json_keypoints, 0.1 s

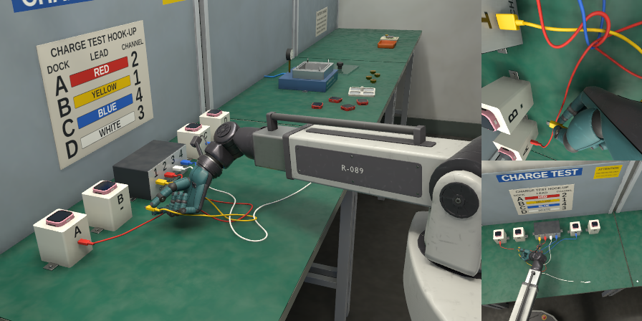R 660 -191 66, 75 66 -2, -3 0 -100, 0, tips 16 46 121, 16 64 122, 6 33 72, -8 29 64, -17 31 57. Base. Camera 304 737 590, 15 -90 -40, -99 -15 -3
{"arm": {"points": [569.9, -269.5, 68.4, 660.4, -190.6, 76.4, 659.9, -190.5, 56.4], "thumb": [16.0, 45.8, 121.1], "index": [15.6, 64.3, 122.5], "middle": [6.5, 33.4, 71.7], "ring": [-7.7, 29.1, 64.0], "little": [-17.4, 31.1, 56.7]}, "base": [0.0, 0.0, 0.000]}

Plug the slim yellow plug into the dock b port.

{"arm": {"points": [577.0, -269.4, 67.9, 669.0, -192.0, 74.8, 668.2, -192.0, 54.4], "thumb": [15.7, 52.7, 118.2], "index": [15.8, 57.8, 121.2], "middle": [6.7, 32.6, 70.5], "ring": [-7.9, 29.6, 62.7], "little": [-16.5, 31.2, 58.0]}, "base": [0.0, 0.1, 0.000]}
